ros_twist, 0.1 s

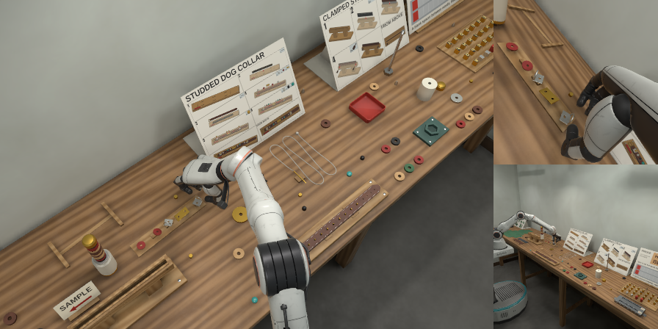R 740 -253 39, 6 4 -100, 91 41 7, 25, tips 24 34 155, 23 99 156, 9 62 105, -14 57 94, -30 56 85. Base. Camera 113 120 1361, 39 -36 -85, -68 -73 0

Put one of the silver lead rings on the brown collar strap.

twist: {linear: {x: -0.018, y: 0.045, z: -0.042}, angular: {x: -0.11, y: -0.12, z: 0.00}}
gripper: {position: 0.024}
thumb: {thumb_x: -0.003, thumb_y: 0.014, thumb_z: -0.007}
index: {index_x: -0.001, index_y: -0.012, index_z: -0.001}
middle: {middle_x: 0.000, middle_y: 0.000, middle_z: 0.000}
ring: {ring_x: 0.000, ring_y: 0.000, ring_z: 0.000}
little: {little_x: 0.000, little_y: 0.000, little_z: 0.000}
cmd_vel: {linear: {x: 0.000, y: 0.000}, angular: {z: 0.00}}
